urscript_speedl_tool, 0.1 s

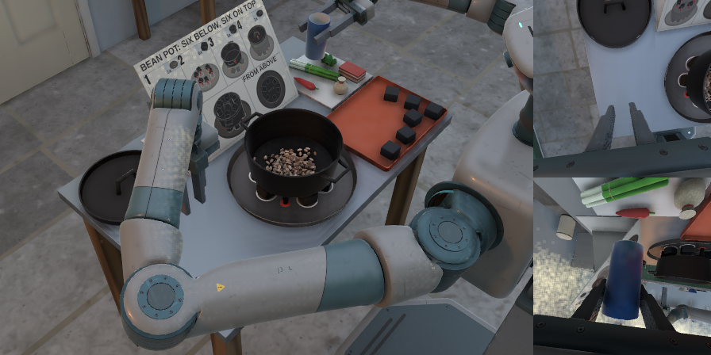R 119 855 1300, -80 30 -52, 55 2 -83, 58. L -146 856 716, 0 100 1, 67 0 74, 29. Base. Camera 1040, 0 74 67, 100 0 0

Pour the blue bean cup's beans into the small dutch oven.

speedl(in_tool([0.006, -0.231, 0.085, 0.36, -0.01, 0.08]), a=5) # right
rq_move(158) # right
speedl(in_tool([0.000, 0.000, 0.000, 0.00, 0.00, 0.00]), a=5) # left
rq_move(196) # left
set_base([0.000, 0.000, 0.00])
